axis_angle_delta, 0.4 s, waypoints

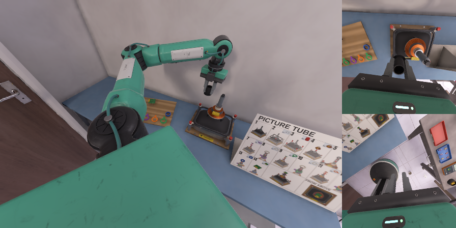R 454 -291 339, 1 0 -100, 17 -99 1, 18. L 526 399 283, 0 0 -100, 38 -92 0, 27. Base. Head 59 47. Camera 96 69 643, 35 58 -73, 86 -52 0

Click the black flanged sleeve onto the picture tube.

right position: 0.0 -0.1 0.0; rotation: -0.23 0.04 -0.97 0.3
left position: 3.8 -5.7 3.9; rotation: -0.35 -0.94 0.03 1.1; gripper: 0.1
base: 0.0 0.0 0.0
head: -0.2 0.0
